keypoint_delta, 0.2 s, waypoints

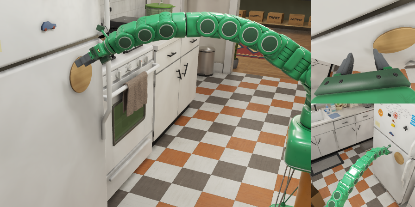R -288 416 1410, -84 54 12, 28 22 94, 59. Camera 1531, 1 39 92, 100 -2 0

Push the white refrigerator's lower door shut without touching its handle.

R538473481504519465529530530
